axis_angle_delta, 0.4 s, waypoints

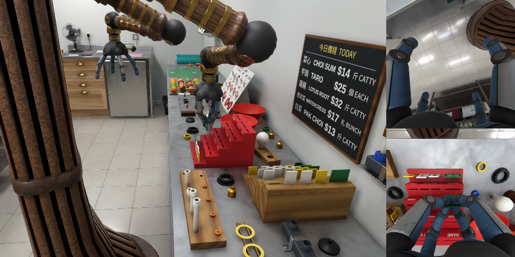R 547 -41 155, 0 0 -100, 93 36 0, 5, tips 0 -12 178, 12 0 178, -1 12 179, -13 1 179. L 299 504 278, 0 0 -100, 0 -100 0, 195, tips 0 110 179, 110 0 179, 0 -110 179, -110 0 179. Base. Camera -86 -1006 602, 46 79 -39, 87 -50 2

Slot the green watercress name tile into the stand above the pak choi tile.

right position: 0.0 0.0 -3.7; rotation: -0.02 0.11 -0.99 0.9; gripper: 0.0; thumb: 0.0 1.2 -0.7; index: -1.5 0.3 -0.9; middle: 0.2 -1.7 -1.0; ring: 1.8 -0.5 -1.1
base: 0.0 0.0 0.0
